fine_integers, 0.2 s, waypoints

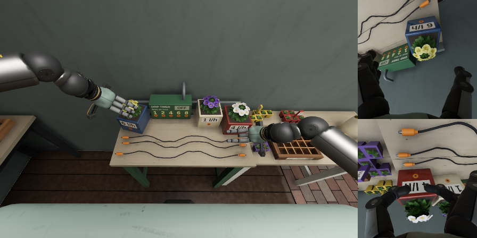R 483 -348 968, 44 11 -89, -9 99 7, 27, tips 0 -24 129, 23 103 129, 0 22 130, -23 103 129. L 562 283 1119, 41 -18 -89, 48 88 5, 126, tips 0 89 136, 23 -88 138, 0 -88 138, -23 -88 138. Base. Head 0 54. Camera 127 0 1608, 59 0 -81, 0 -100 0
48308,-34845,96820,-960,26744,1278,2748,0,-2363,12874,2303,10280,12899,0,2155,13042,-2303,10280,12899,56197,28280,111944,6724,25916,-976,12610,0,8915,13621,2303,-8811,13798,0,-8811,13798,-2303,-8810,13798,0,0,0,17,9431

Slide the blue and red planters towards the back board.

49309,-35843,93820,-1059,26794,1115,2825,0,-2378,12882,2303,10216,12861,0,2216,13020,-2303,10216,12861,56194,30280,109944,4226,27061,-705,12610,0,8956,13596,2303,-8777,13785,0,-8776,13785,-2303,-8776,13786,6,-5,-12,-3,9428
